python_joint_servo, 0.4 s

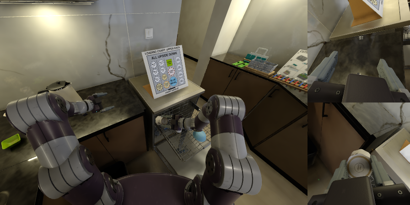R joints 11 16 39 108 -81 -60 -22, 462 -70 877, 44 79 -43, 80 -12 59, 53. L joints 36 19 17 100 -94 -57 9, 543 311 994, 77 -48 -43, -64 -50 -59, 94. Torso joints 583. Base. Head 0 43. Camera 25 1 1464, 73 0 -68, 0 -100 0
right.servo_j([0.188, 0.274, 0.684, 1.877, -1.405, -1.048, -0.381])
right.gripper.move(0.053)
left.servo_j([0.632, 0.334, 0.297, 1.750, -1.636, -0.994, 0.159])
left.gripper.move(0.094)
torso.move(0.583)
base.move(0.000, 0.000, 0.000)
head.move(0.001, 0.751)

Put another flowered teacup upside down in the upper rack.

right.servo_j([0.202, 0.417, 0.587, 1.796, -1.585, -0.847, -0.110])
right.gripper.move(0.043)
left.servo_j([0.796, 0.403, 0.282, 1.690, -1.513, -0.851, 0.340])
